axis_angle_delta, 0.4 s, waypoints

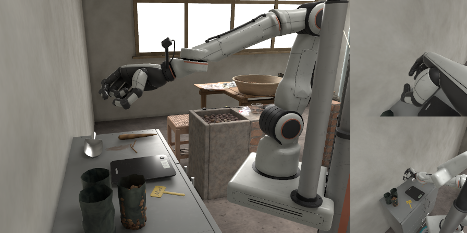R 494 394 1084, 28 74 -61, 96 -21 18, 17, tips 24 38 154, 24 93 156, 9 62 105, -14 57 94, -30 56 85. Camera -86 990 1297, 48 -82 -30, -87 -50 -1

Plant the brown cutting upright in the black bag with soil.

position: 7.0 -10.6 -7.9; rotation: -0.83 -0.03 0.55 17.2; gripper: 1.7; thumb: 0.0 0.1 0.0; index: 0.0 0.2 0.0; middle: 0.0 0.1 0.0; ring: 0.0 0.0 0.0; little: 0.1 0.0 0.0
